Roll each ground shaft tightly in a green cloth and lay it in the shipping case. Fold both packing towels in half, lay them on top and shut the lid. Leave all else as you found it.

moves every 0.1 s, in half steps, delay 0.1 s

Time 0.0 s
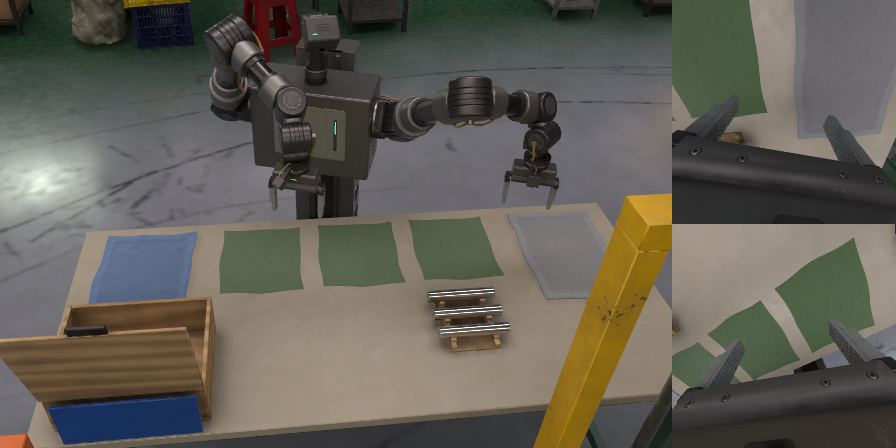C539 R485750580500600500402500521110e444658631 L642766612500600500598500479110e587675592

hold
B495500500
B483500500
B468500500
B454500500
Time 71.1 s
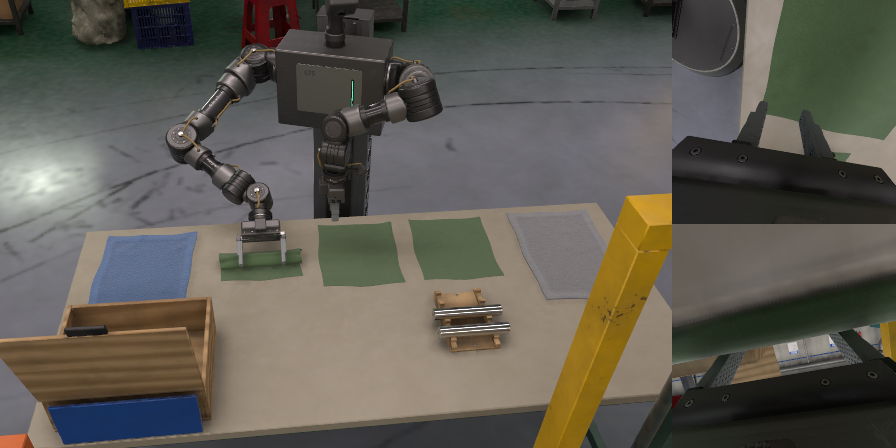C539 R459802587510535407599500511108e392764682 L509794633500600500511500401042e565699636

R498486534
R498492530496500498500
R497500525
R498508515497500499500
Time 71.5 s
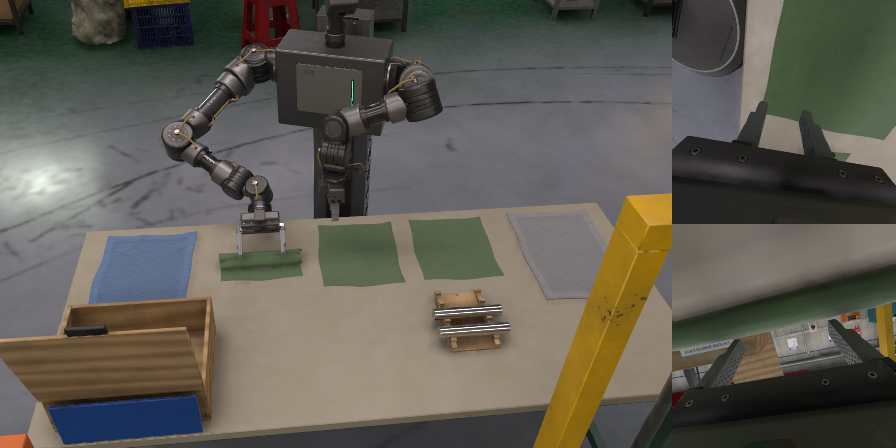C539 R458800594510532406599499511108e388763684 L509794633500600500511500401042e565699636

R500508507
R501508502
R500502500
hold
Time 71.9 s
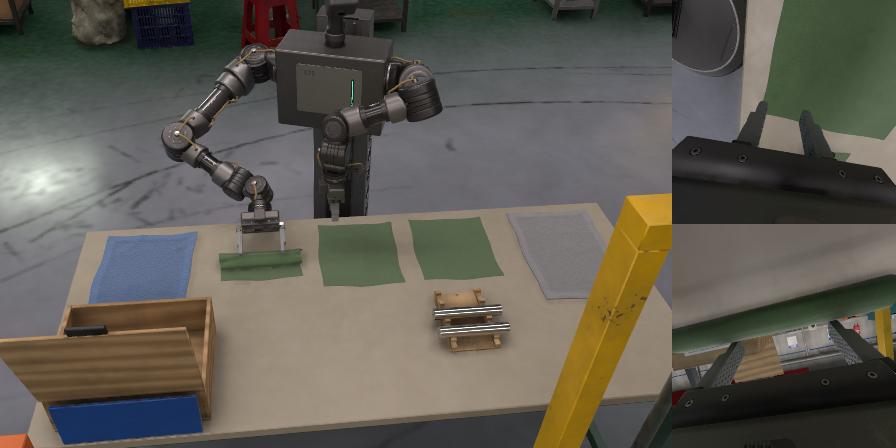C539 R458801596511531406599499511108e388765685 L509794633500600500511500401042e565699636

hold
R500502500
R500504500
R500506500
hold
R500506500
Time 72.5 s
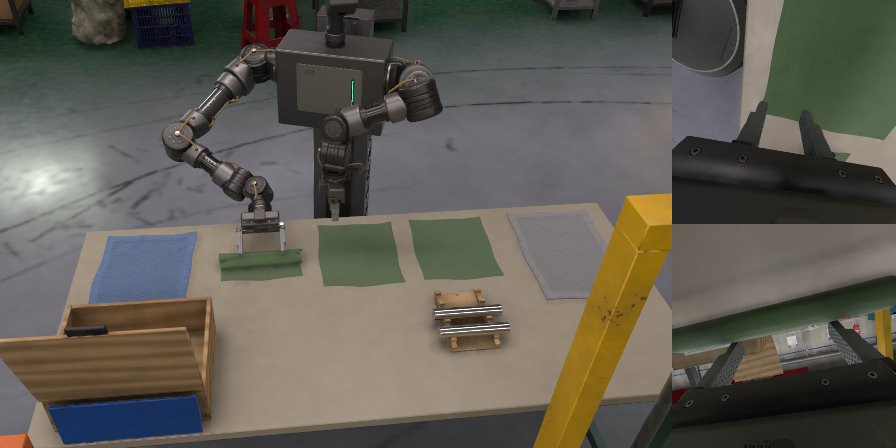C539 R458801596510531405599499511108e388765685 L509794633500600500511500401042e565699636

R501506497
R502508492
R501508487
R502508485503500498500
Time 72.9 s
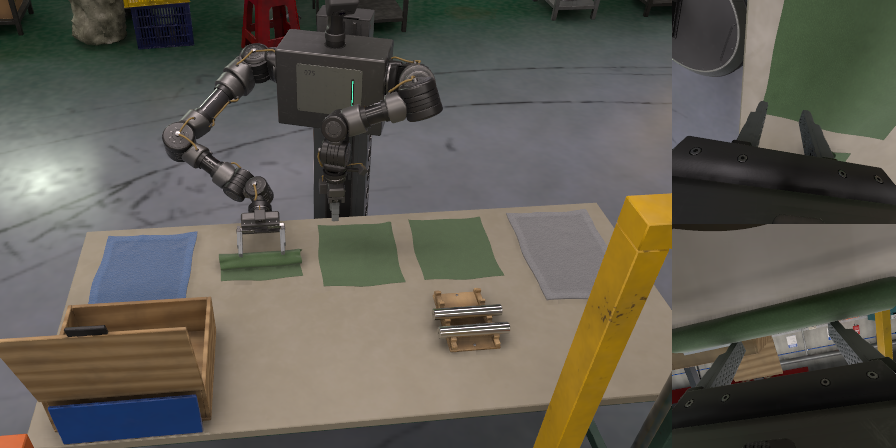C539 R458801595510530405599500511108e389765685 L509794633500600500511500401042e565699636

R503508482504500500500
R502508480
R502508480503500498500
R502508480
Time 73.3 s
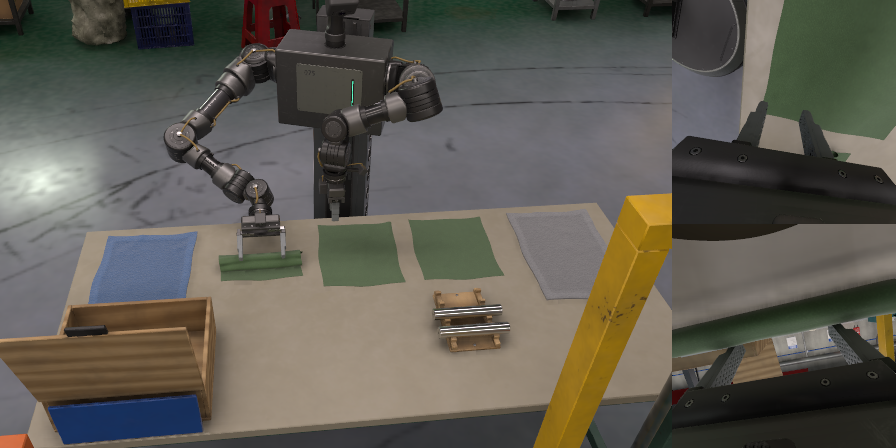C539 R459802592510532406599500511108e390765683 L509794633500600500511500401042e565699636

R502508480503500498500
R502508480
R503506479503500498500
R503508479
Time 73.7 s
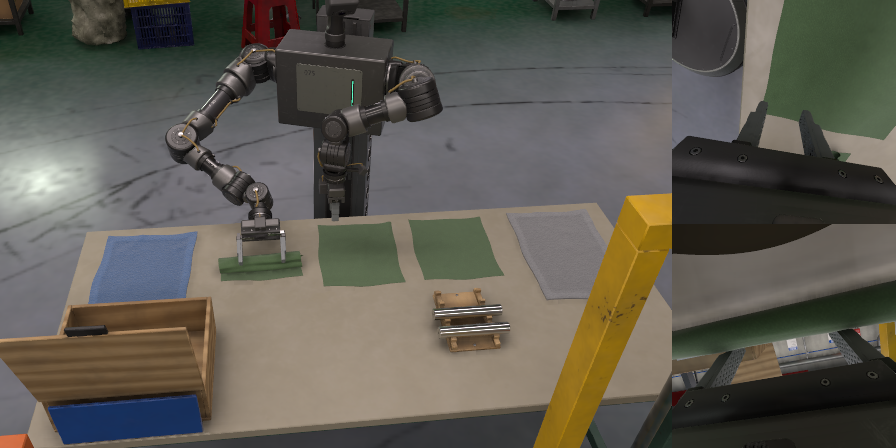C539 R459802588510533406599500511108e392765682 L509794633500600500511500401042e565699636

R502506480503500498500
R502506480
R503506479
R503506479502500499500
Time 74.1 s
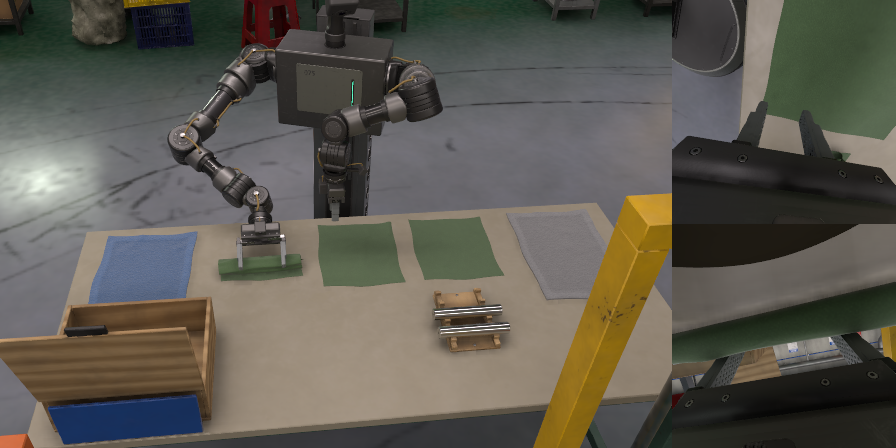C539 R459803584510534407599500511108e394765681 L509794633500600500511500401042e565699636

R502506480
R502506480502500499500
R502506480503502498500
R503506479
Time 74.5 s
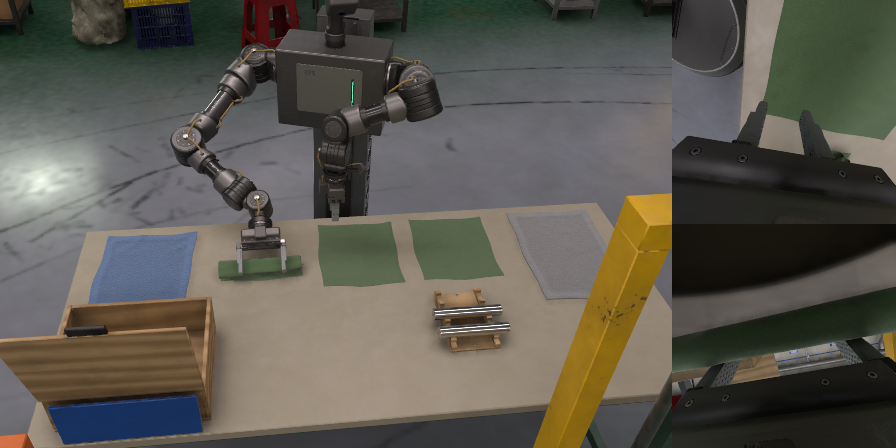C539 R460804580510535407599500511108e397765679 L509794633500600500511500401042e565699636

R502506480502500499500
R502506480
R503506479502500499500
R502506480
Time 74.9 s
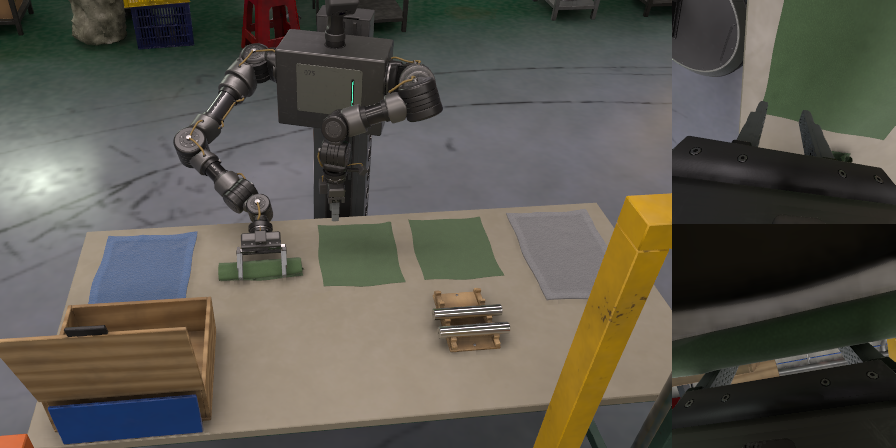C539 R460805576510536407599500511108e399765677 L509794633500600500511500401042e565699636

R502506480502500499500
R502504485
R501504487
R501504490
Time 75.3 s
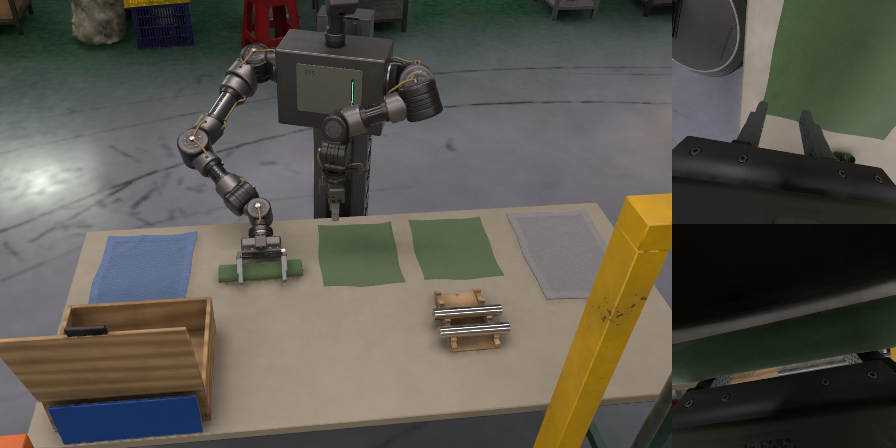C539 R461806572510537408599500511108e402765676 L509794633500600500511500401042e565699636

R500504493
R500504496502500499500
R501504497
hold
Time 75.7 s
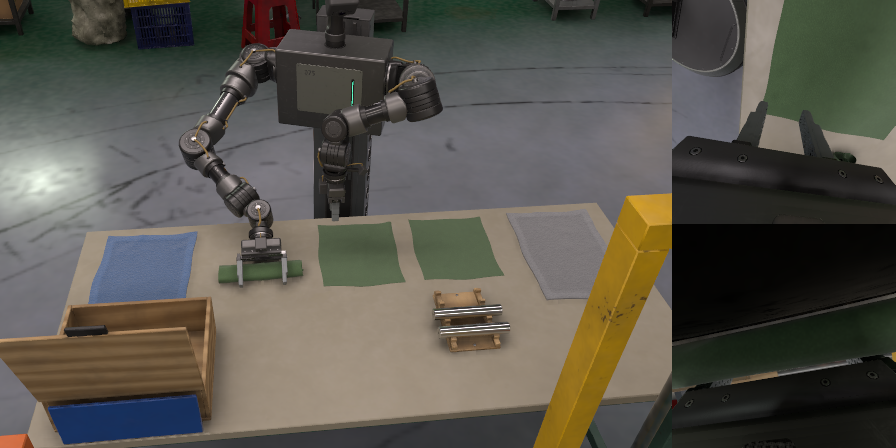C539 R461807570510538408599500511108e404765675 L509794633500600500511500401042e565699636

R500504500
hold
hold
R500496500
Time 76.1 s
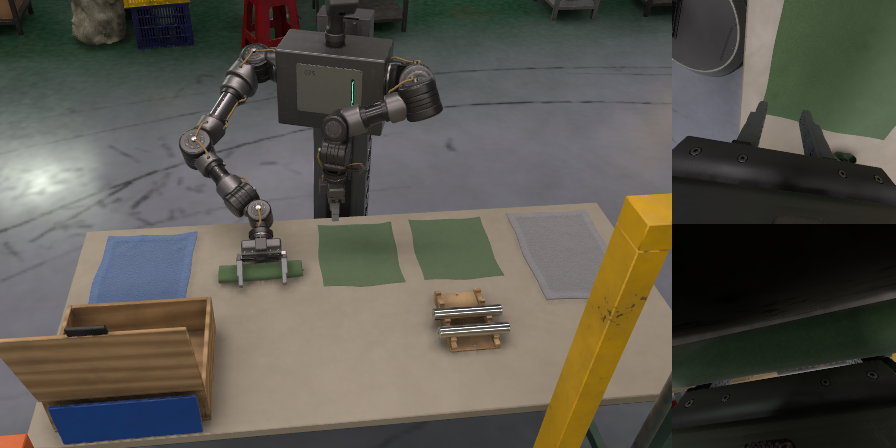C539 R461807570510538408599500511108e404765675 L509794633500600500511500401042e565699636

R500490500
R500484507498500497500
R499478517496500498500
R498478530494500499500
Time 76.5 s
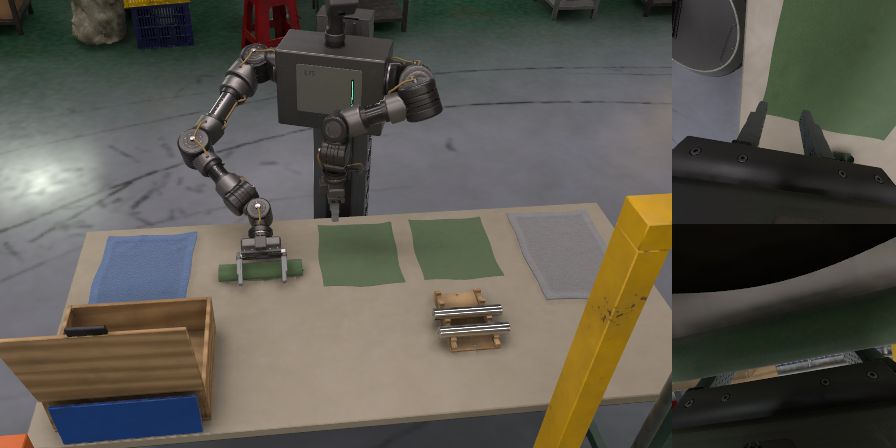C539 R461805571510538408599499511108e403764675 L509794633500600500511500401042e565699636

R495480537493500500500
R495482541492500498500
R497484540492500498500
R498488537494500499500
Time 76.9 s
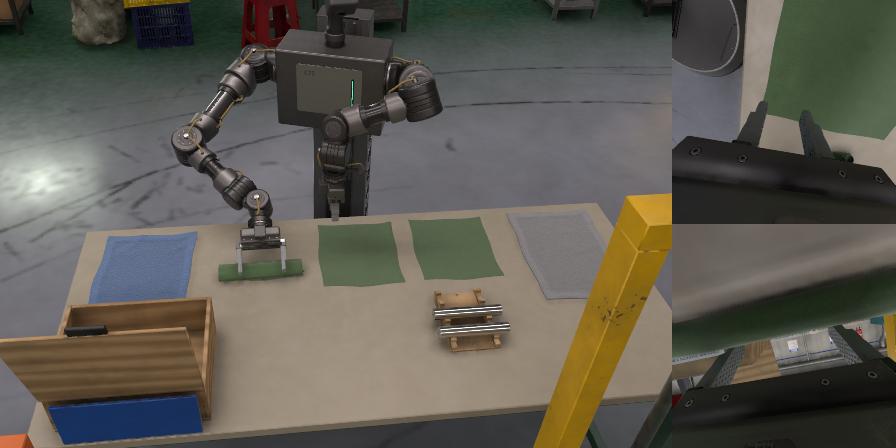C539 R460801578510533406599499511108e397764678 L509794633500600500511500401042e565699636

R498494530496500500500
R498504520
R499510510
R499508503
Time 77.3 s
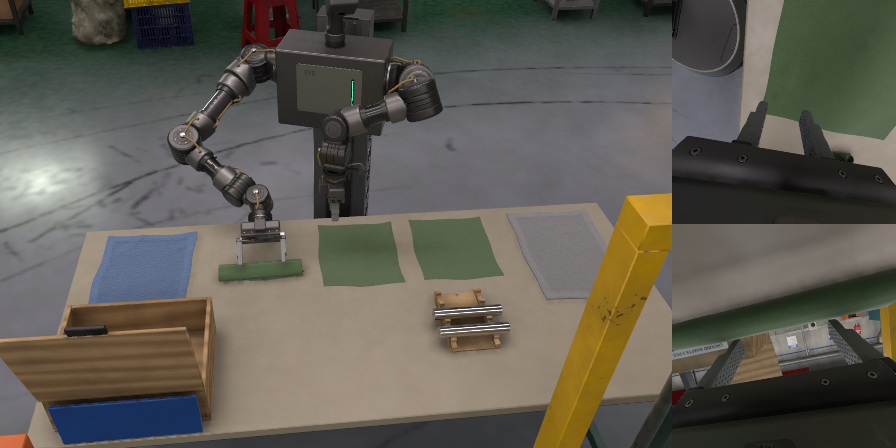C539 R460800584510531405599499511108e394764681 L509794633500600500511500401042e565699636

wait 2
R500500500
R500504500
R502506499
R502506499
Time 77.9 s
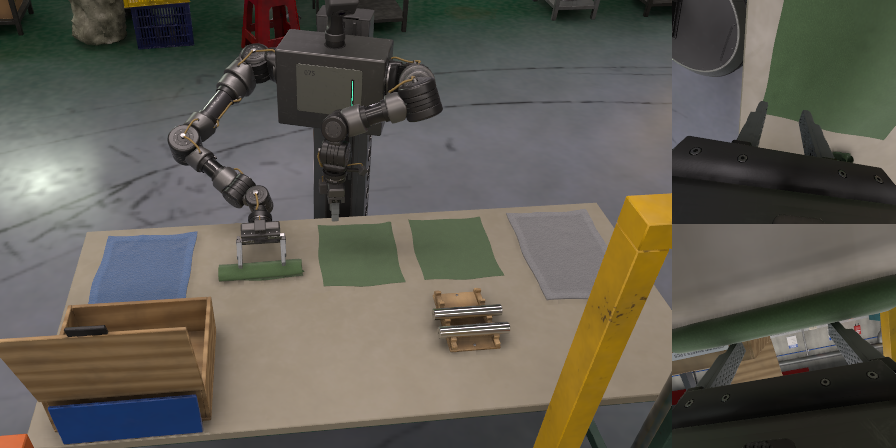C539 R459801584510531405599499511108e394765681 L509794633500600500511500401042e565699636

R500508500
R500508500
R501508494
R501508490
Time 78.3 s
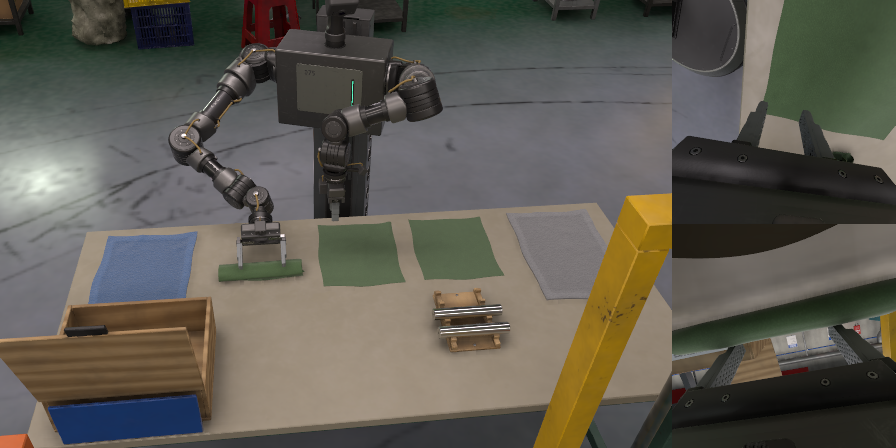C539 R460802583510530405599500511108e394765681 L509794633500600500511500401042e565699636

R503508486
R501508483503500498500
R503508482
R502508480
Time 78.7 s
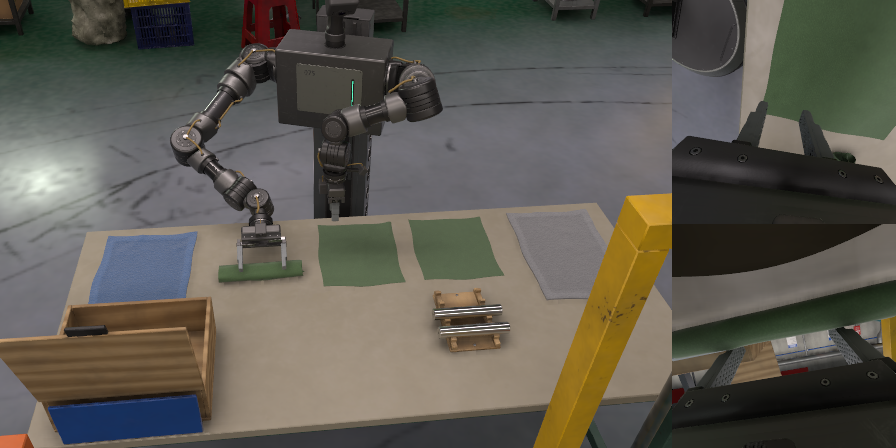C539 R460802581510530405599500511108e396765680 L509794633500600500511500401042e565699636

R502508480503500498500
R500508478
R500508478
R502508480503500498500
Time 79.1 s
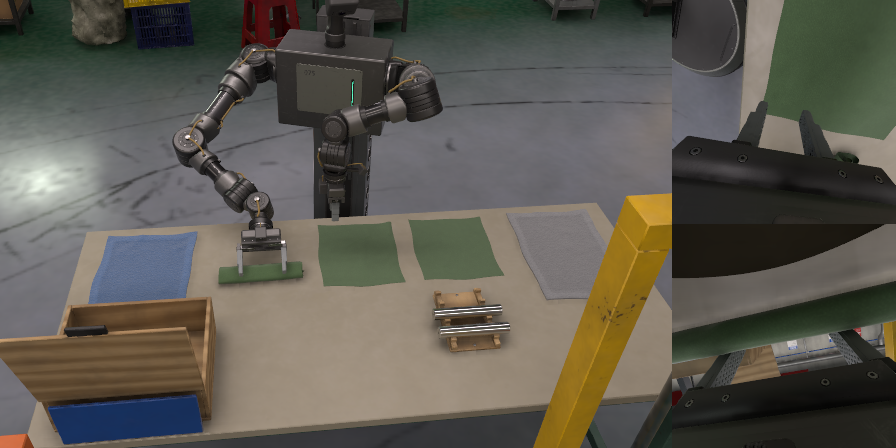C539 R460803577510532406599500511108e398765678 L509794633500600500511500401042e565699636

R502508480
R502508480
R500508478
R502508480503500498500
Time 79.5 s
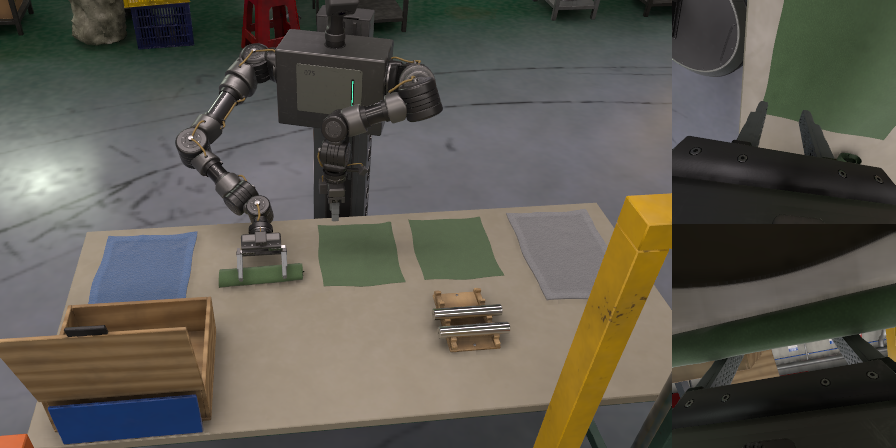C539 R461803573510533406599500511108e401765676 L509794633500600500511500401042e565699636

R502508480
R502508480
R502506480
R502506480502500499500
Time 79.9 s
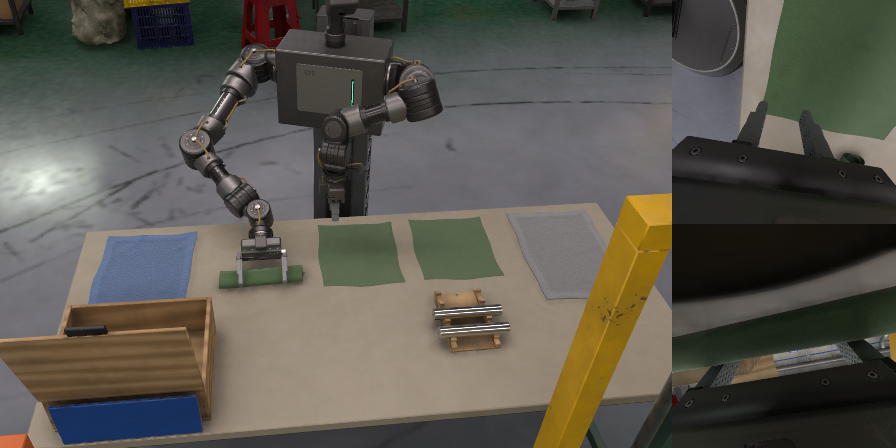C539 R461804569510534407599500511108e404765675 L509794633500600500511500401042e565699636

R502508480503500498500
R502508480
R502506480
R502506480502500499500
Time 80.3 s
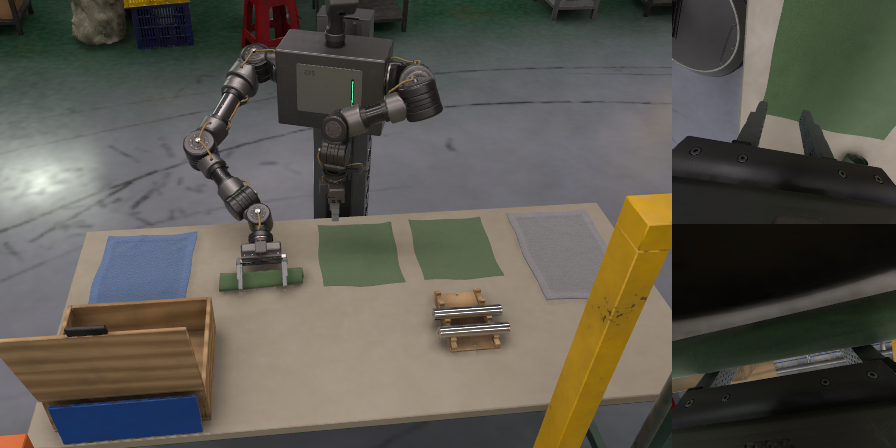C539 R462805565511535407599499511108e408765673 L509794633500600500511500401042e565699636

R502508480
R503508482502500499500
R501506483
R500506486
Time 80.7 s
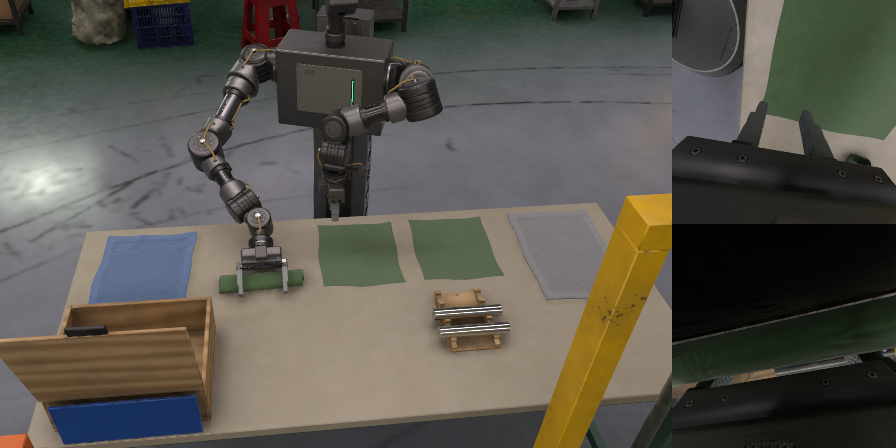C539 R462806561511536407599500511108e412764671 L509794633500600500511500401042e565699636

R501504487
R502504492
R501504494502502499500
R501504497
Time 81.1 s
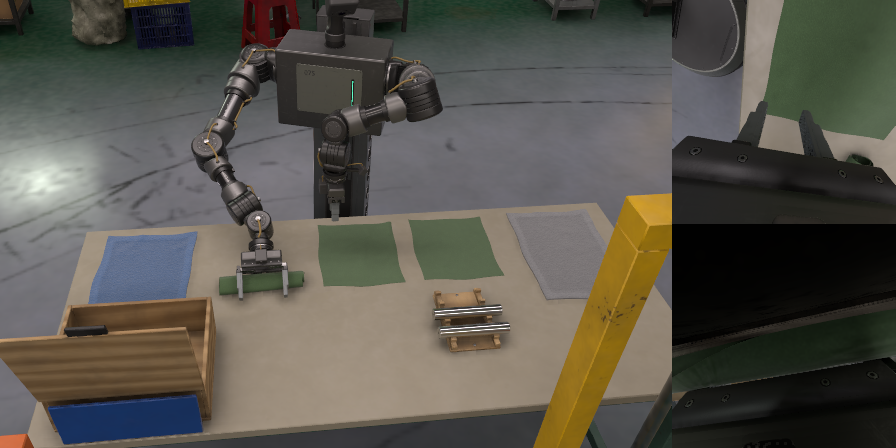C539 R462807558510537408599500511108e414764670 L509794633500600500511500401042e565699636

R500504500
R500504500
hold
hold
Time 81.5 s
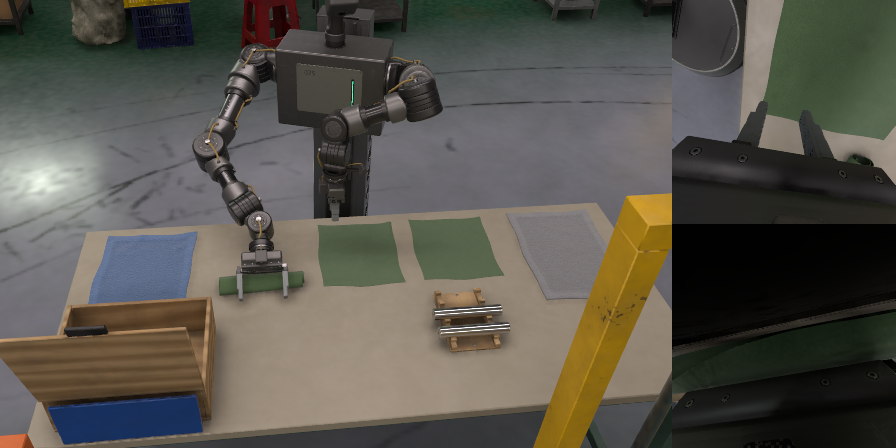C539 R462807558510537408599500510108e415764670 L509794633500600500511500401042e565699636

R500496500
R500492500
R499484506498500497500
R500480514496500498500
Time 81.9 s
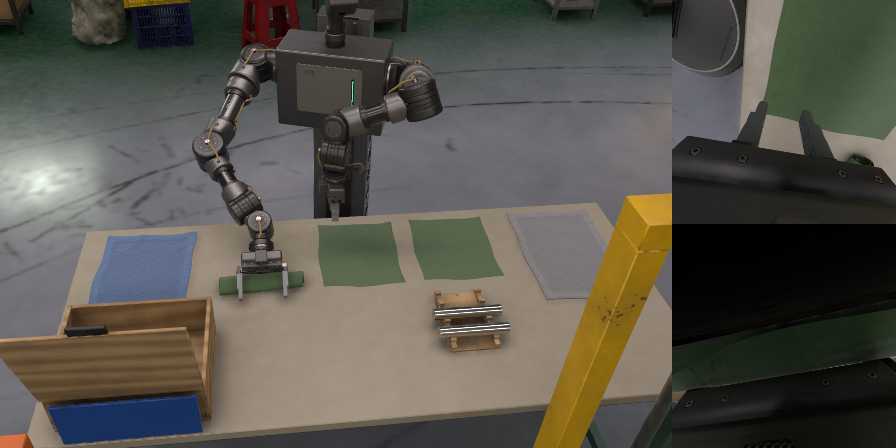C539 R462807558510538408599500510108e415764670 L509794633500600500511500401042e565699636

R499478524494500499500
R498482530
R495484534496498500500
R497486535494498499500
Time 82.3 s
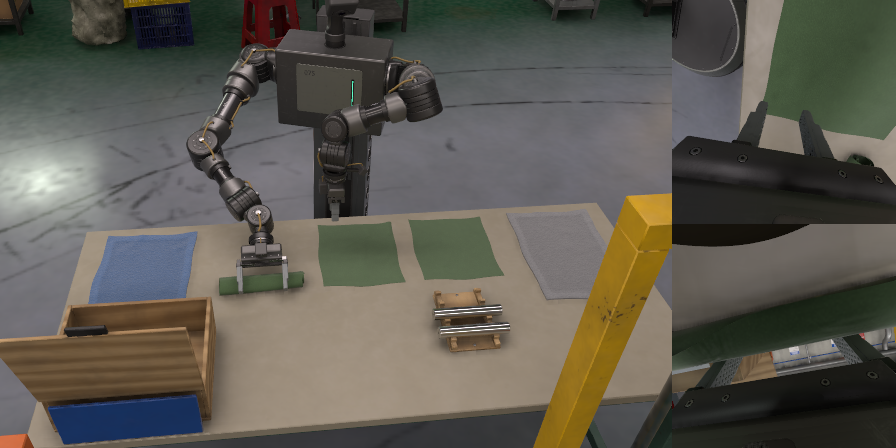C539 R462803562510535407599499510108e410763672 L509794633500600500511500401042e565699636

R497486535494500499500
R498486534494500499500
R498492530
R498500527497500499500
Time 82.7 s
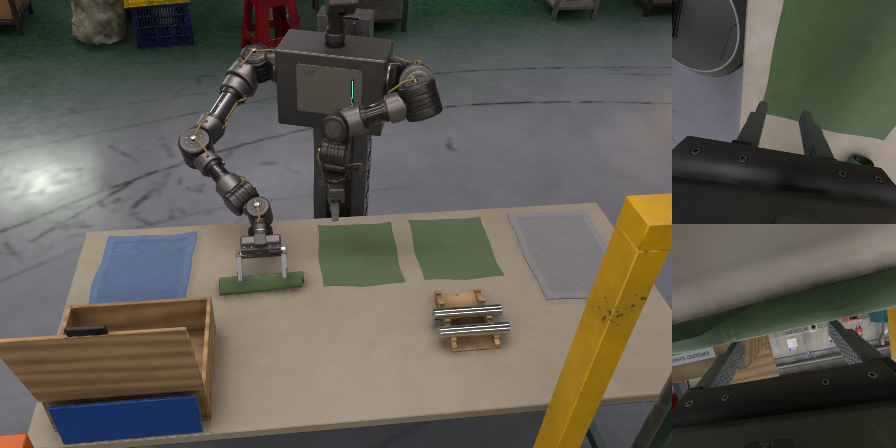C539 R461800569511532406599499511108e403763675 L509794633500600500511500401042e565699636

R499506517
R500510507
hold
R500504500
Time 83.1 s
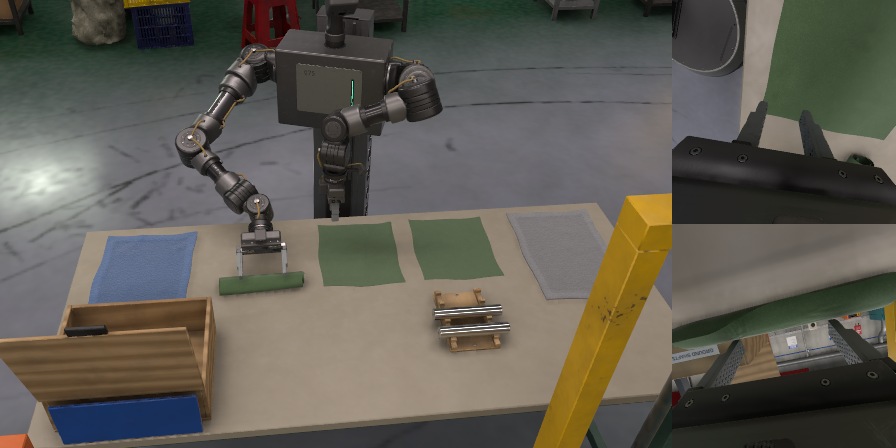C539 R461800572511531405599499511108e401764676 L509794633500600500511500401042e565699636

hold
hold
hold
hold
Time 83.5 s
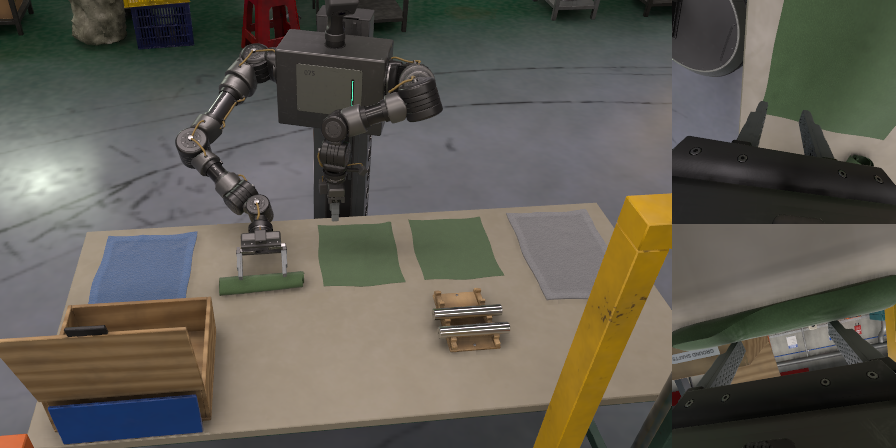C539 R461801572511530405599499511108e401764676 L509794633500600500511500401042e565699636

R500504500
hold
R500506500
hold
R501508497
R501508494
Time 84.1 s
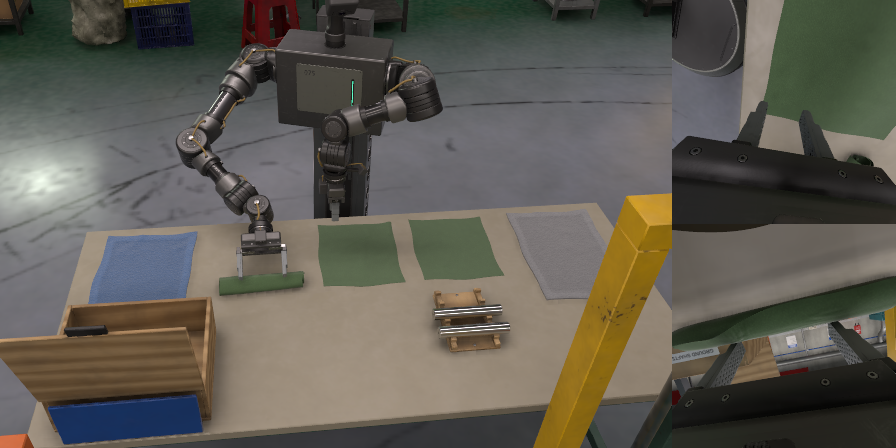C539 R461801572511530405599500511108e401765676 L509794633500600500511500401042e565699636

R501510490
R500510486
R503510482503500498500
R502510480
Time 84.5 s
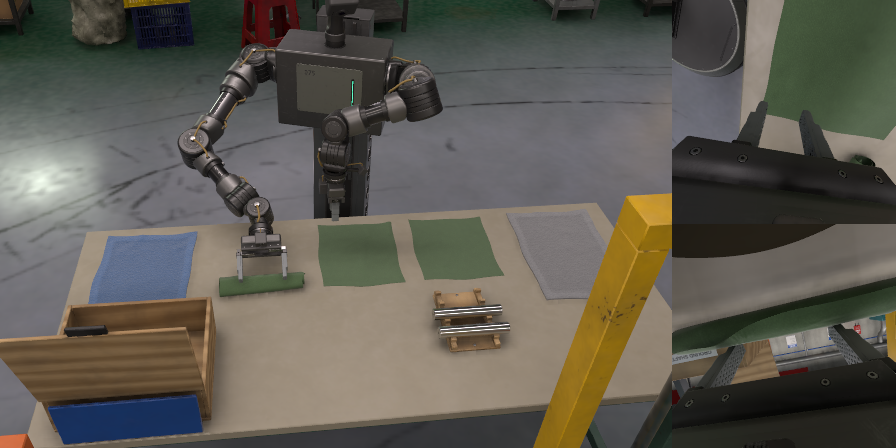C539 R461801570511530405599500511108e403765676 L509794633500600500511500401042e565699636

R502510477504500500500
R502510477
R502510477503500498500
R500510478
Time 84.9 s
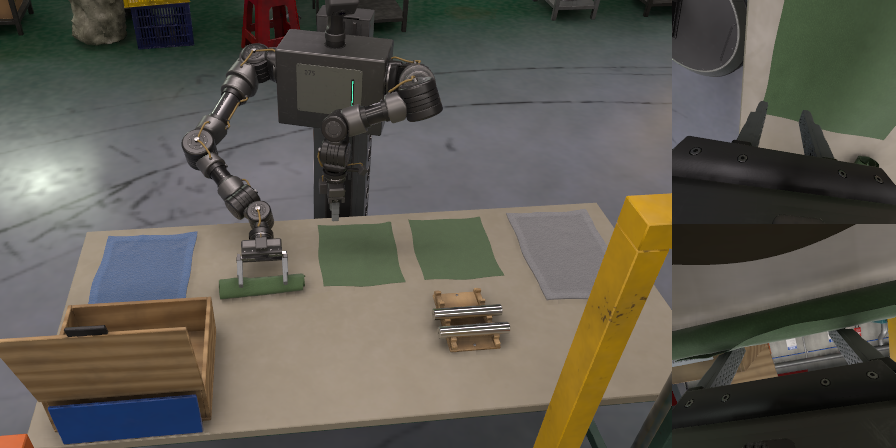C539 R462802565511531406599501511108e406764674 L509794633500600500511500401042e565699636

R502510480503500498500
R502510480
R500510478505500497500
R502510477
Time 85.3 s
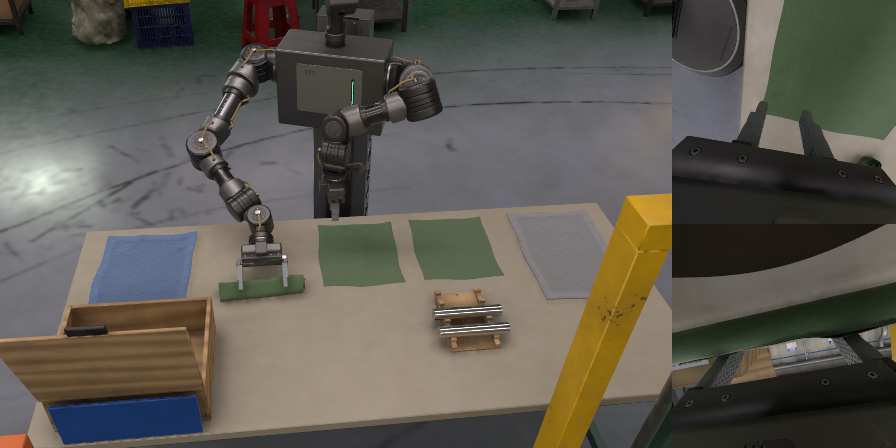C539 R462803561511532406599501512108e410764672 L509794633500600500511500401042e565699636

R500510478
R500510478503502498500
R500508478
R500508478
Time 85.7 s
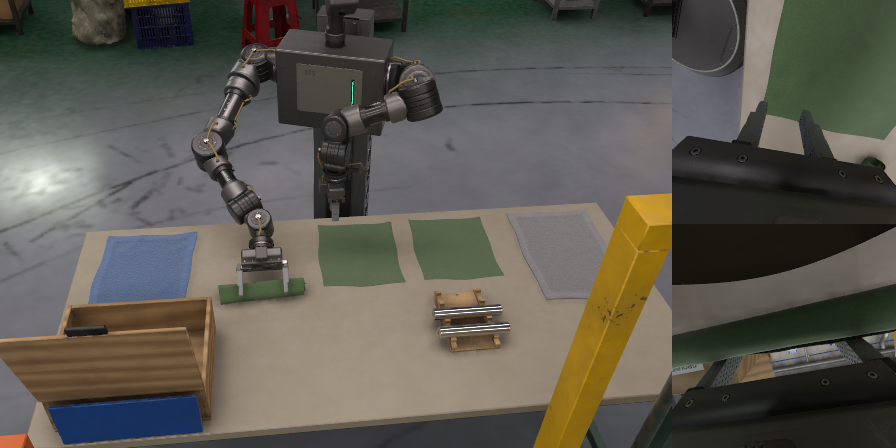C539 R463804557511534407599500511108e414764670 L509794633500600500511500401042e565699636

R500508478502500499500
R500508478
R502508477503500498500
R502506477
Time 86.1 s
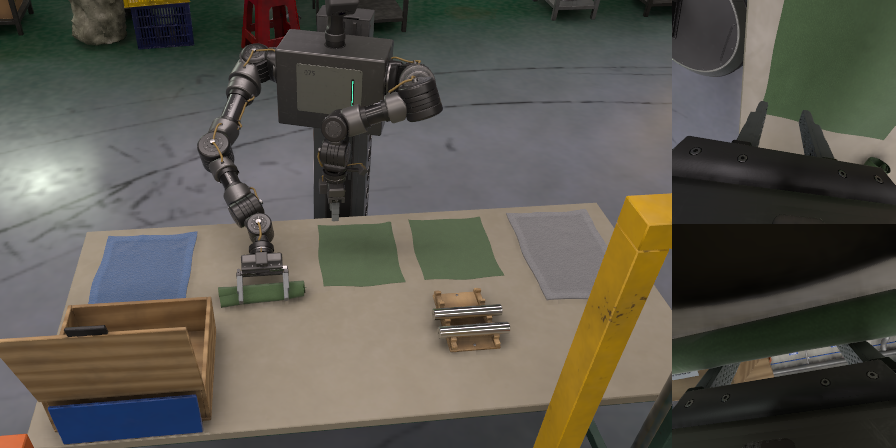C539 R463805553511535407599500511108e419763668 L509794633500600500511500401042e565699636

R502506480
R500506481
R501506483502500499500
R500506486
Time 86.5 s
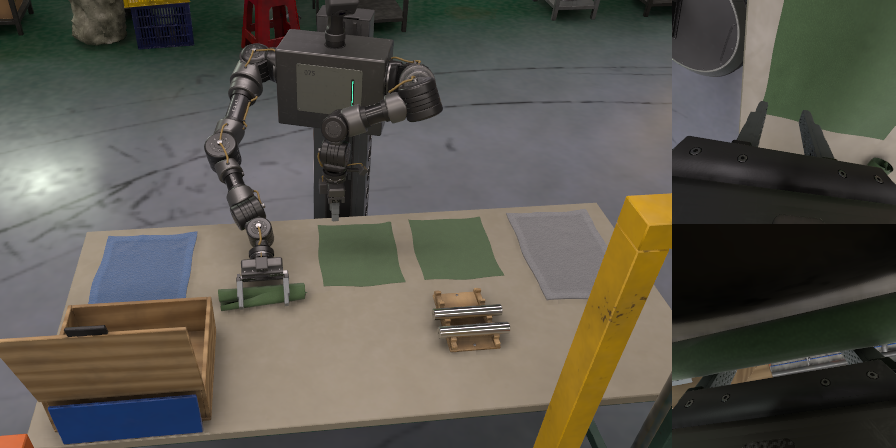C539 R464806549511536407599500512108e425763667 L509794633500600500511500401042e565699636

R501506490
hold
R499506498
hold
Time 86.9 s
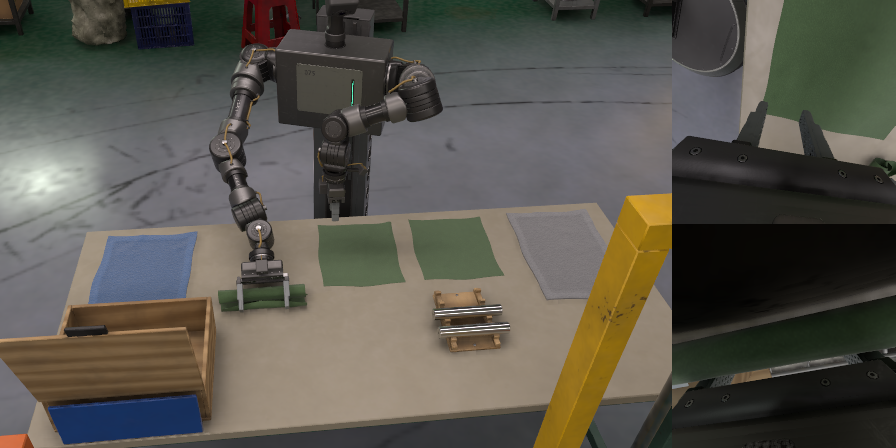C539 R464806547511537408599500512108e428762666 L509794633500600500511500401042e565699636

hold
hold
R499498498
R500494500
R499486506
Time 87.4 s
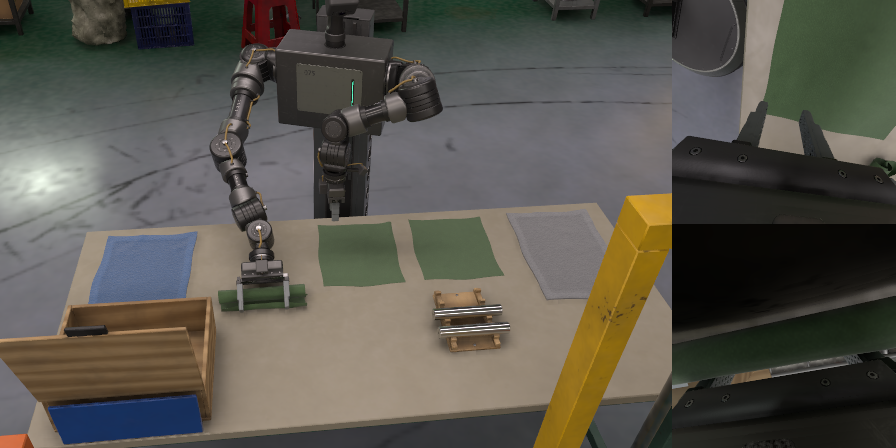C539 R464806547511537408599500512108e429762666 L509794633500600500511500401042e565699636

R499478513
R495476522496502498500
R496480531494500499500
R495486537494500499500
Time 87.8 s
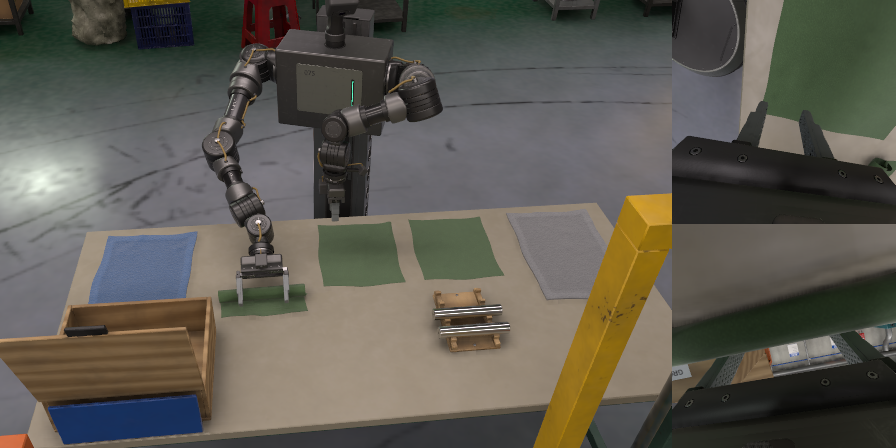C539 R463802550511536407599499511108e423761667 L509794633500600500511500401042e565699636

R495486537494500499500
R495486534494500499500
R497486528496500500500
R497490521
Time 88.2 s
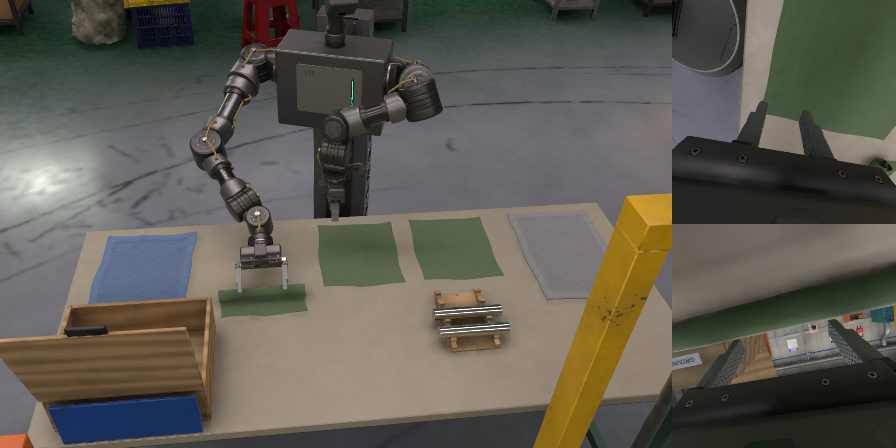C539 R462799557511532406599499511108e413762670 L509794633500600500511500401042e565699636

R500494514498500501500
R498496508
hold
R500500500
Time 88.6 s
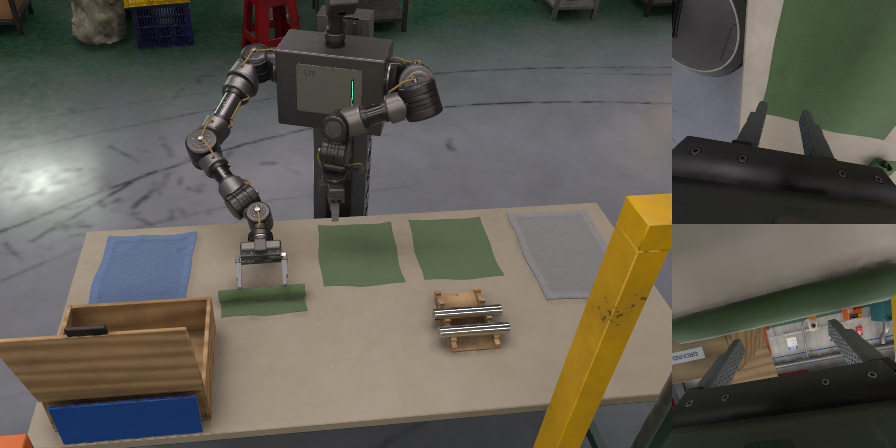C539 R462798560510531406599499511108e410762671 L509794633500600500511500401042e565699636

hold
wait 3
R499500503
R500500504 B502500500
R503500508 B504500500
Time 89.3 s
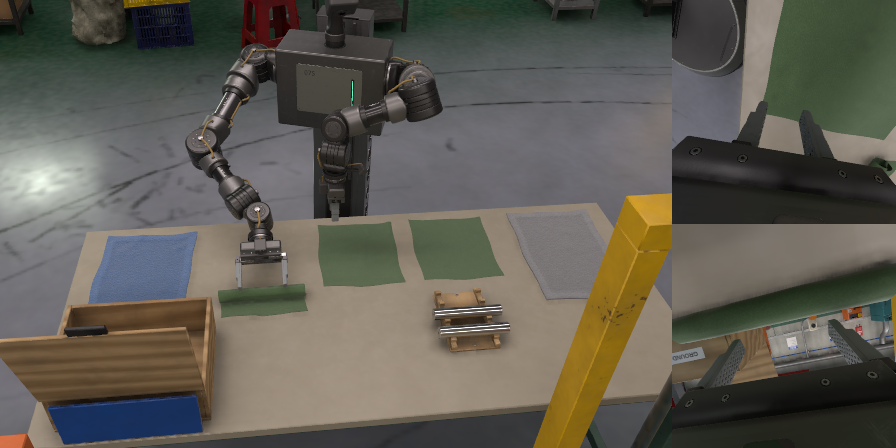C539 R462798560510531406599499511108e410762671 L509794633500600500511500401042e565699636

R504500510 B505500500
R503502512 B506500500
R504500517 B508500500
R503498519 B509500500
